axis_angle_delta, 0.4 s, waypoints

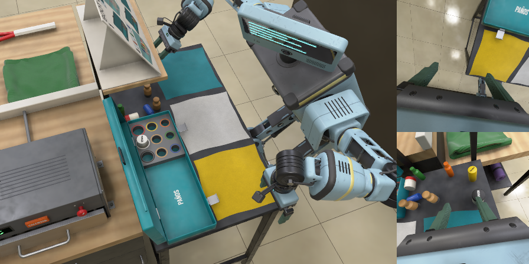R 528 -364 102, 71 1 -71, 2 -100 0, 59. L 406 439 229, 0 0 -100, 0 -100 0, 110. Base. Camera 819 783 1278, -23 -51 -83, -94 35 5

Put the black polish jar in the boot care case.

right position: 0.8 -5.0 -2.3; rotation: -0.71 0.26 -0.66 0.1
left position: 0.0 0.0 0.0; rotation: 0.95 0.22 -0.24 0.1
base: 0.0 0.0 0.0
